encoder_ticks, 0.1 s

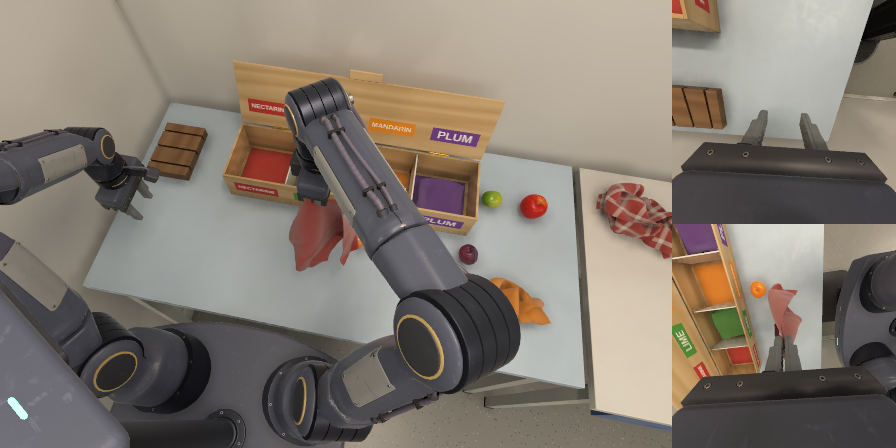R joints -8 13 25 93 -21 87 -51, 384 -118 373, -1 1 -100, -100 5 1, 3. L joints -21 18 -39 112 -11 48 80, 391 313 182, 0 0 -100, -100 1 0, 46. Torso joints 566. Base. Camera 40 -208 1003, 42 8 -90, 18 -98 0
1955,2191,2333,3104,1804,3043,1471,3,1808,2252,1607,3323,1926,2599,2961,46,566,0,0,2048

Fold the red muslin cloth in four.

1927,2222,2343,3089,1796,3044,1505,5,1808,2252,1607,3323,1926,2599,2961,46,566,0,0,2048
